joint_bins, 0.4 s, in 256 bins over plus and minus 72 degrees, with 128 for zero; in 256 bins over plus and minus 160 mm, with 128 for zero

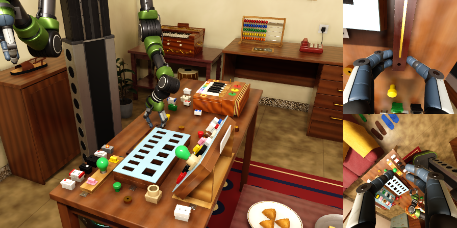R joints 47 21 124 24 -109 159, 423 -521 1270, -1 0 -100, -99 17 1, 24, tips 0 -21 145, 12 20 147, -12 20 147. L joints -24 11 56 28 -95 43, 388 29 817, 0 0 -100, -92 -40 0, 28, tips 0 23 146, 12 -23 146, -12 -23 146. Torso joints 832. Base. Camera 1355 -752 1511, -66 60 -45, 67 74 0

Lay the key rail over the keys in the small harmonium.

128 128 128 128 128 128 49 128 128 128 128 128 128 128 128 128 128 128 128 128 128 128 22 128 120 125 128 134 126 128 134 126 128 128 128 128
